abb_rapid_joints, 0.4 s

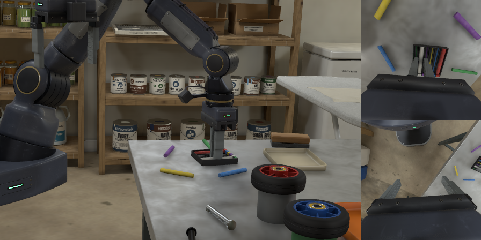R joints -69 35 -31 71 2 92 40, 370 75 265, 0 0 -100, 0 100 0, 110. L joints 22 25 -9 91 -16 55 42, 436 450 21, 0 0 -100, -89 45 0, 14. Torso joints 456. Camera 1371 -571 430, -70 67 -23, 69 73 4
T_ROB_R: MoveAbsJ [-68.9,34.9,-31.3,70.7,2.1,91.9,40.1], vmax, fine, tool0;
T_ROB_R: g_MoveTo 110.0;
T_ROB_L: MoveAbsJ [21.6,25.4,-9.3,90.9,-16.3,54.6,42.1], vmax, fine, tool0;
T_ROB_L: g_MoveTo 13.8;
Set_torso [455.6];

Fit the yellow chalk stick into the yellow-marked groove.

T_ROB_L: MoveAbsJ [20.6,23.5,-8.7,90.4,-16.6,57.6,40.6], vmax, fine, tool0;
T_ROB_L: g_MoveTo 25.8;
